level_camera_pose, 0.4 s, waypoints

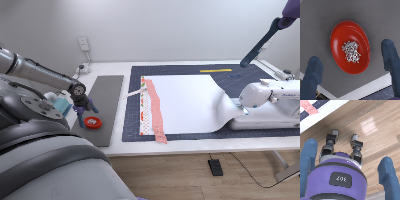R 255 126 231, 0 100 0, 73 0 -68, 100. L -334 551 467, -1 100 1, 35 -1 94, 96. Camera 613, 0 67 75, 100 0 0
R564531308500600500573500432100 L416638367499600501535499594096

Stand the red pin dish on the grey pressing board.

L416619364499600501535499594096
